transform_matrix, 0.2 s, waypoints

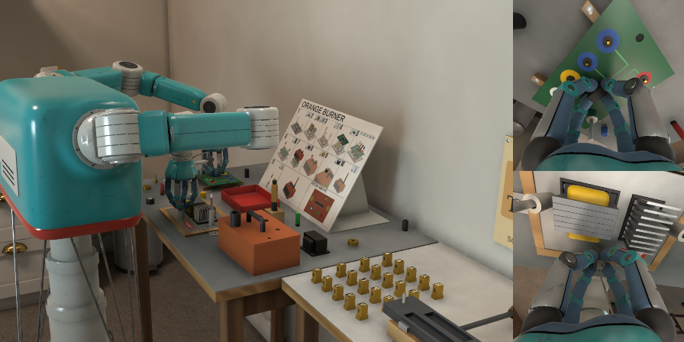R 299 0 49, -2 1 -100, -65 -76 0, 11, tips 0 -11 124, 13 0 123, 0 14 124, -12 0 124. L 527 241 35, 0 -1 -100, -9 -100 1, 18, tips 0 13 123, 10 0 123, 0 -18 123, -11 0 123. Base. Camera -359 -1467 638, 50 82 -30, 86 -52 0
right matrix: 0.762 -0.647 -0.019 0.299 -0.647 -0.763 0.011 0.000 -0.021 0.004 -1.000 0.049; gripper: 0.011; thumb: 0.000 -0.011 0.124; index: 0.013 0.000 0.123; middle: 0.000 0.014 0.124; ring: -0.012 0.000 0.124
left matrix: 0.996 -0.092 0.002 0.527 -0.092 -0.996 -0.009 0.241 0.003 0.008 -1.000 0.035; gripper: 0.018; thumb: 0.000 0.013 0.123; index: 0.010 0.000 0.123; middle: 0.000 -0.018 0.123; ring: -0.011 0.000 0.123
base: 0.000 0.000 0.000

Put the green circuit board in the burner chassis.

right matrix: 0.763 -0.647 -0.016 0.301 -0.647 -0.763 0.009 -0.002 -0.018 0.004 -1.000 0.058; gripper: 0.018; thumb: 0.000 -0.016 0.123; index: 0.018 0.000 0.123; middle: 0.000 0.019 0.123; ring: -0.017 0.000 0.124
left matrix: 0.995 -0.097 0.002 0.514 -0.097 -0.995 -0.005 0.223 0.002 0.004 -1.000 0.061; gripper: 0.004; thumb: 0.000 -0.007 0.110; index: -0.018 0.000 0.102; middle: 0.000 0.010 0.105; ring: 0.014 0.000 0.104
base: 0.000 0.000 0.001
